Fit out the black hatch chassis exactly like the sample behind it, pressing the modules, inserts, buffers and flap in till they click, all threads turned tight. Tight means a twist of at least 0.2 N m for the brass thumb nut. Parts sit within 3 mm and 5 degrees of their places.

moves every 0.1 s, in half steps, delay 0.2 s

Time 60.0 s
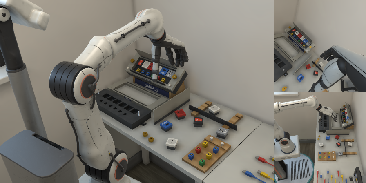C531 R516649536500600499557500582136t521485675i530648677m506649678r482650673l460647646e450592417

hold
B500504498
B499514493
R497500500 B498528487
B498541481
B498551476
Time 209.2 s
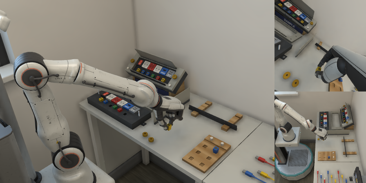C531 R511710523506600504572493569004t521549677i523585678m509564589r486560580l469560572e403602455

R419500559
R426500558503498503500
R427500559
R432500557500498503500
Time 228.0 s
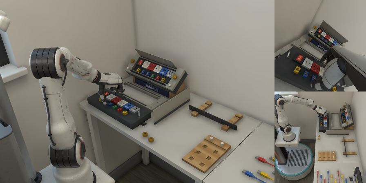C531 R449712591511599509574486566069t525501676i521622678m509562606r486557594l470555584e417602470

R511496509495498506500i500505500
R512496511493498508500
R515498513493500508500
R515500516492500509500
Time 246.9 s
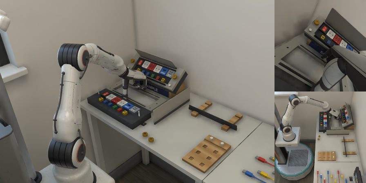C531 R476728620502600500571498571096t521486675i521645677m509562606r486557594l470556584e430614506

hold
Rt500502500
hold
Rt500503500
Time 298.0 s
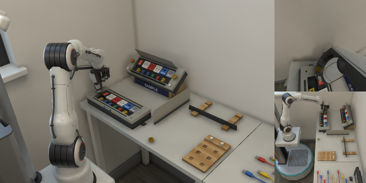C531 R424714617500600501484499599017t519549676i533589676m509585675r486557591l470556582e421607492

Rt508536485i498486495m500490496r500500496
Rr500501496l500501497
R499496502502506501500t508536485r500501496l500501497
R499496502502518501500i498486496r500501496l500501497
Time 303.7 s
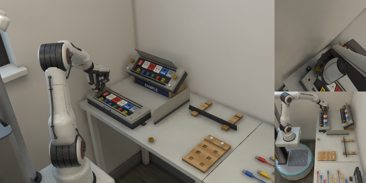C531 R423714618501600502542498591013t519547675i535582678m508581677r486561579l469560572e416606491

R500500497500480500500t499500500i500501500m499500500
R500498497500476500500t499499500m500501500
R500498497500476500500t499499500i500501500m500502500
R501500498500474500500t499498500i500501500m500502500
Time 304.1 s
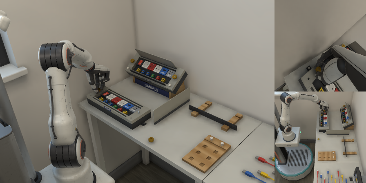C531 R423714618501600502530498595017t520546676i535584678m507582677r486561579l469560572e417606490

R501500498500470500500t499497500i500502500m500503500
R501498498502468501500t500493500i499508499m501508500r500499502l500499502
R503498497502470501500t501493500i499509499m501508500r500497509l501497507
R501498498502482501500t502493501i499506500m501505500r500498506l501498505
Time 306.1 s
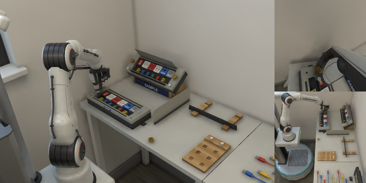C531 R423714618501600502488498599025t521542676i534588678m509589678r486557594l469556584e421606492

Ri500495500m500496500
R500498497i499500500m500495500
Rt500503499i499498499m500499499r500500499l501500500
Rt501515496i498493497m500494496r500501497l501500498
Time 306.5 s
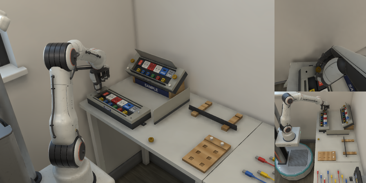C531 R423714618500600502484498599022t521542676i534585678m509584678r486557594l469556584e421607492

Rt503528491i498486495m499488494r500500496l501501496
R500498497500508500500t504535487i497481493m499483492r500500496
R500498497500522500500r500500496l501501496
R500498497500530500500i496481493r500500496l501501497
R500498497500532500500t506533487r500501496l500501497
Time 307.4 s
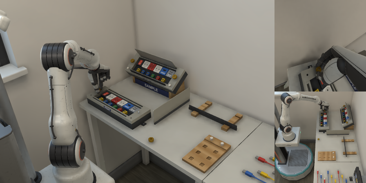C531 R423714618500600501513499599014t517548675i534582677m508584677r486558584l470558576e418606490

R503498497500538497500
R503498497498532499500t512533487r500502498
R501498498500518500500
hold
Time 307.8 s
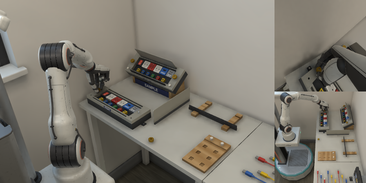C531 R423714618501600502540498592014t516548675i534581677m510584677r486559581l469559573e416606491

Rt514534487r499502499
R500498497
R500498497498496499500t508519494i497490497m499490496r500500499
R500498497500484500500t501502500i500499500m500499500r501499500
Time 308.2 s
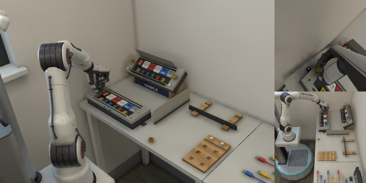C531 R423714618501600502543498590014t516548675i534581677m510583677r486561580l469559573e416606491

R501498496500476500500t500499500i500501500m500501500
R501498496500476500500t500499500m500501500
R500498497500476500500t500498499i500501499m500501499
R501498498500472500500i500501499m500502499
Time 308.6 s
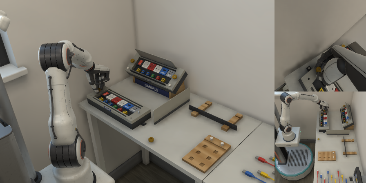C531 R423714618501600502530498595018t516546675i535584678m510586678r487560580l469559573e417606490

R503498497500470503500t502495501i499507500m500506500r500498503l500499502
R501496498500470503500t503496501i499508500r499498509l501497508
R501496498502474501500t504498502r499498508l500499506
Ri500502500l500499503
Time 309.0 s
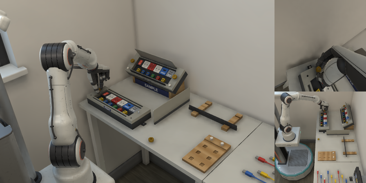C531 R423714617501600501509499600026t517542675i534589677m510590677r487558582l469558574e419606490

R501498498t502500501i500499501r500500503l500500502
Rr500500503l501500502
R500498497500500500500t502500500r500500503l501500502
Rr500500503l501500502
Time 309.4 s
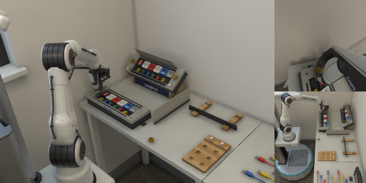C531 R423714618500600502500498600031t520541677i534592678m510592678r486557590l469556580e420606490

Rm499500500r500500503l500500502
R501498498500494500500t500505500i500494500m499495500l501499503
R501500498500480500500
R501500498500472500500t500505500i500493500m500495500
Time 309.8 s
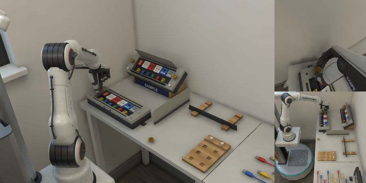C531 R423714618500600502500498600030t522541677i534591678m509592678r486557594l469556583e420606490

R501500498502480501500t499505500i500494500m500495500
Rt499500500i499499499m500495500
R501500498t500506498i499495498m500498499
Rt501521493i498489496m500492496r500500497l500500497
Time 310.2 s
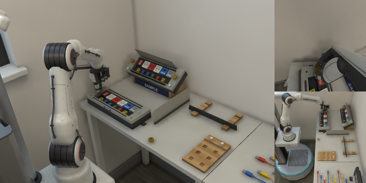C531 R423714618500600502485498599019t522545677i534584679m509586678r486557594l470555585e421606492

Rt503535487i497482494m499486493r500500496
Rt504540484i496480493m499483492r500500496l501501496
Rr500500496l501501496
Rr500500496
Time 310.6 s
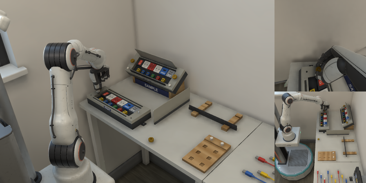C531 R423714618500600502485498599015t522547676i534583678m508584677r486557591l470556582e421607492

R501498498500512500500r500501496l500501497
R501498498500526500500i496480492r500501496l500501497
R500498500501532498500
R500498500501532498500r500501496l500501497
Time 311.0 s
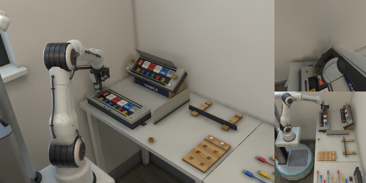C531 R423714617499600501491499600014t522548676i535583678m508583677r486558586l470557577e420606491

R501498498500532500500
R501498498498532499500i495482493r499501497l500501497
R501498498500532497500
R503498500501536498500t509533487i495485494m500484492r499502498l500501498
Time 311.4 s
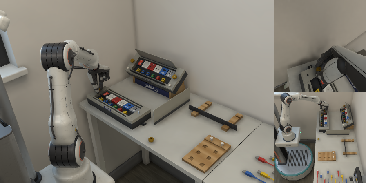C531 R423714617499600502516499599013t518549676i535581678m508585677r486559582l469558574e418606490

R503498500500538500500t509530489i496486495m500486494
R503498500498526499500t510528490i496487495r500502499
Rt511532488i496485495m499484493
Rt511536485i495484493m499482491
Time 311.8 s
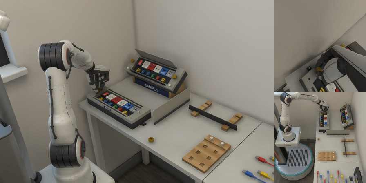C531 R423714618500600502540498591014t517548676i535581678m509585678r485560580l469560572e416606491

Rt511538484i495482493l500500501
Rt509533488i496485494m499484493
R504498498500492500500t504514496i498494498m500493498l501500500
R504498498500482500500t499500500i500501500m500501500l500500499
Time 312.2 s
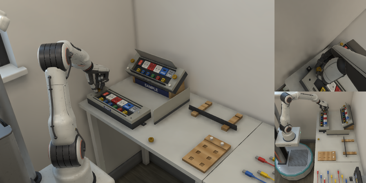C531 R423714618501600502542498591014t519548676i535581678m509585677r486561580l468560572e416606491

R504498498500476500500t499499500i500501500
R503498497500476500500t499499500i500501500m500502500
R503496497500480500500t499499499i500502500m500503500l501500500
R503492497502484501500t499497499i500504500m500505500r500499501l501500501
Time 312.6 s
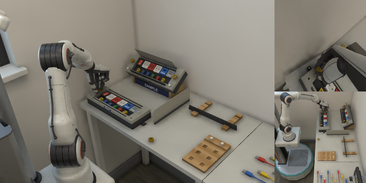C531 R423714618501600501529498596018t519545677i535583678m509586678r486561579l468560571e417606490

R503480497502488501500t501491499i500513499m500510500r500500505l501498505
R501468498502490501500t502490500i498516499m500510500r500499506l501497508
R504468493t502493501i498510500m500506500r500495506l501498505
R512476484500498500500t501498501r500497507l502497505
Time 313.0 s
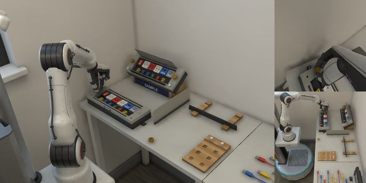C531 R423711618501600502518498598034t519539676i535592678m509595678r486561583l469558575e418605488

R526486464500498500500i500499500r500499507l501498504
R541494440i500499500
R558498418500496500500r500500503l500500502
R570500402l501501502
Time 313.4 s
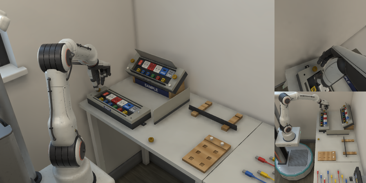C531 R427707612501600502515498599043t521535677i534599678m509598678r486557592l470555582e419603480

R575500396500496500500
R575498393499496502500
R576500394497494500500l500500501
R578500393
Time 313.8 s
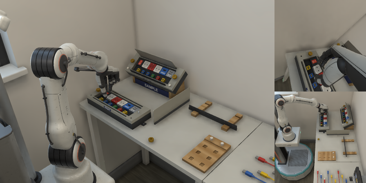C531 R442707591500600504512496599042t521535677i534598678m509598678r486557594l470555584e417601463

R576500394497496500500
R578500393498494499500
R576502394498494499500
R576502394496494499500
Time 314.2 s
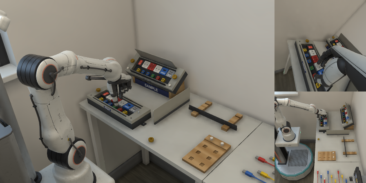C531 R459707568500600504509496600042t521535677i534598678m509598678r486557594l470555585e410602452

R576504394494494500500
R575508396494496500500
R578512395496496499500
R577518397496496499500
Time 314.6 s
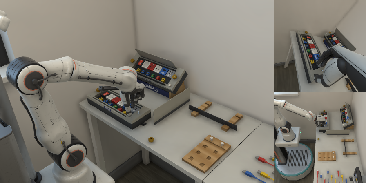C531 R478708543500600505504495600042t521535677i534598678m509598678r486557594l470555585e404602453

R567524407496496502500
R554528425496496502500
R539530446
R525528466
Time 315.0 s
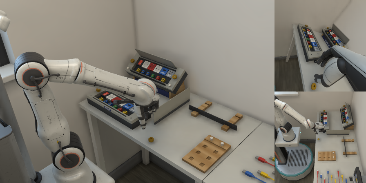C531 R492712523499600506501494600042t521535677i534598678m509598678r486557594l470555585e411601460

R514526481
R507520492
R500512497
R498504499
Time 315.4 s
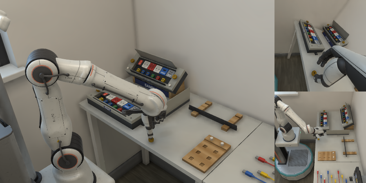C531 R496718519499600505501495600042t521535677i534598678m509598678r486557594l470555585e416601462

hold
hold
hold
hold
R500500500
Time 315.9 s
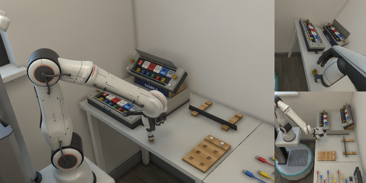C531 R496719518500600504501496600042t521535677i534598678m509598678r486557594l470555585e416601462

hold
R499500502
hold
R500500500
hold
R501510498t501505500i500496500m500496500
R501536498t501506500
R501550498i500495500m500496500
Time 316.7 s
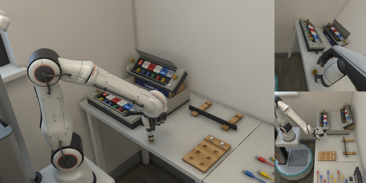C531 R496719519500600504501496600042t521535677i534598678m509598678r486557594l470555585e417601462

R500540500t500505500i500495500m500496500
R498520499t500504500i500495500m500496500
R498508499t500504500i500495500m500496500
Rt500504500i500495500m500496500
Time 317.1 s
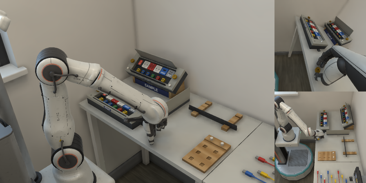C531 R496727519499600504501496600027t522543677i534591678m509592678r486557594l470555585e423601463

Rt500505500i500495500m500496500
R499506502501498498500t500505500i500495500m500496500
Rt500503499i500500499m500496500
Rt499502499i500501499m500496500
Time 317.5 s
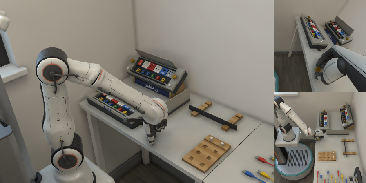C531 R496727518499600503501497600021t522544677i534586678m509587678r486557594l470555585e423601463

Ri500501500m500495500
Rt500504499m500500499
Rt500513497i499496499m500497498r500501498l501500498
Rt501521494i498492497m500493496r500500496l501501496
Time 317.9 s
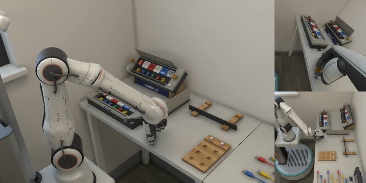C531 R496727518500600503500497600020t522544677i534587678m509583678r486557594l470555585e423601463

R498500499t502523493i498490497m499490496r500500496
R499484502r500500496l501501496
R498464506r500500496l501501497
R493446518r500500496l501501497
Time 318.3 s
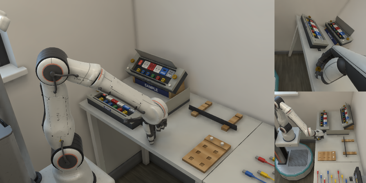C531 R496727518500600503500497600016t522548676i533586678m509584677r486557590l470556581e422601463

R486438538i498490496r500501496l500501497
R479436567
R472442590r499501496l500501497
R466456603
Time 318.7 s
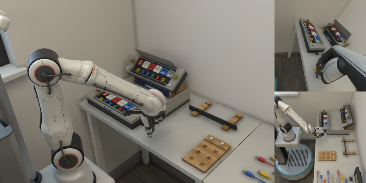C531 R494716525500600504500496600016t522548676i533586678m508583677r486558585l470558576e414601461

R466468603i499490497r499501497l500501497
R471480588
R475490571r500502498
R482496551
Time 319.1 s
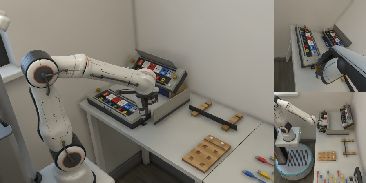C531 R486706549500600502500498600016t522548676i534586677m508583677r486559581l469559573e414601460

R488498535
R493500523
R497502513
R499502504
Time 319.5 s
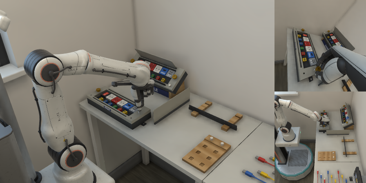C531 R483706558500600503500497600016t522548676i534586677m508583677r486560580l469559572e416601461

R500500500500500500500
hold
hold
R497510495
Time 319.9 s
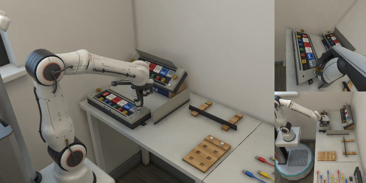C531 R483706558500600503500497600016t522548676i534586677m508583677r486560580l469559572e417601462

R495520493501502498500
R497520495
R500512497
R500510497
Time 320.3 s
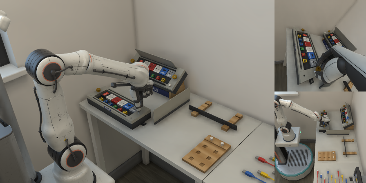C531 R482709558501600503501497600016t522548676i534586677m508583677r486560580l469559572e417601462

R498510499
R500510500
R500508500
R498504499
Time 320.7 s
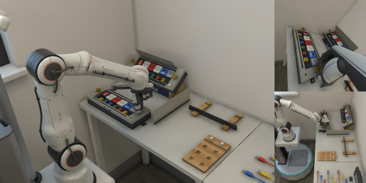C531 R482712558501600503501497600016t522548676i534585677m508583677r486560580l469559572e418601463

R498500499
hold
hold
Rt501510497i499495499m500495498
R498500499t500501500i500500501m500499500
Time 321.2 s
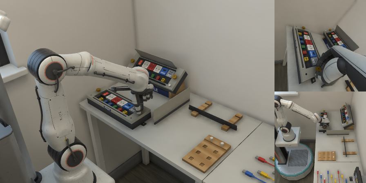C531 R482713558501600504501496600019t521545677i534587678m508585678r486560580l469559572e418601463

Rt500499500i500501500m500501500
Rt500499500i500502500m500502500
Rt500499499i500502499m500502499
Rt500498500i500503500m500503500
Rt500496500i500504500m500506500r500500504l500498504
Rr500498505
Rm501503500r500496506l501496505
Rr500498508l501498506
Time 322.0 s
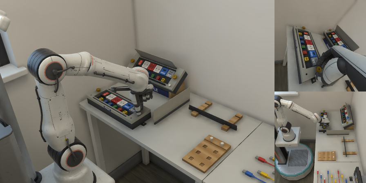C531 R482713558501600503501497600028t521542676i534591678m508591677r486559583l469557576e418601463

R500500500499500502500l501499505
R500502500r500501505l500501504
R512504511497498500500i500501500r500500503l501500503
R532502528
